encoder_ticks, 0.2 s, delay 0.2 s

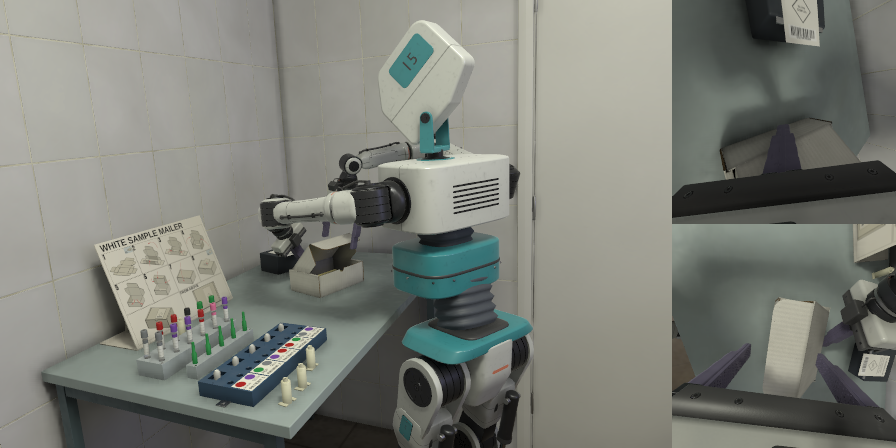R joints 108 10 -102 87 99 -74 -27, 498 31 175, 20 11 -97, 96 19 21, 120. L joints 83 22 -94 50 119 -61 30, 641 76 64, 11 -55 -83, 17 -81 56, 0. Torso joints 390. Base. Camera -904 989 559, 81 -55 -19, -57 -82 -6
3281,2166,889,3036,3178,1208,1746,120,2993,2301,973,2619,3405,1359,2384,0,390,0,0,2048

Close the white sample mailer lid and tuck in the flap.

3282,2151,908,2981,3217,1168,1704,120,2993,2301,974,2618,3405,1359,2384,0,390,0,0,2048
